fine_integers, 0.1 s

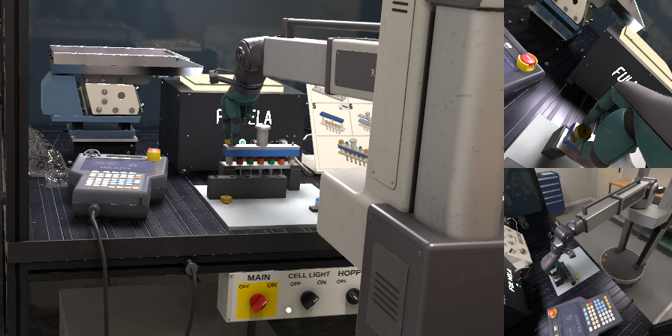R 855 143 131, 0 0 -100, 100 0 0, 4, tips 12 30 122, 17 64 122, 6 35 81, -9 30 75, -17 32 65. Base. Camera -930 640 509, 93 -29 -23, -28 -96 6
85500,14349,13066,-22161,-22236,11,371,1217,3041,12223,1684,6350,12237,602,3474,8145,-863,2993,7502,-1731,3204,6480,0,0,0

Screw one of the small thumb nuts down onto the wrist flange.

85496,14361,13082,-22170,-22230,15,0,1517,2941,12123,1584,6650,12237,599,3466,8145,-869,2996,7509,-1720,3212,6409,5,0,0
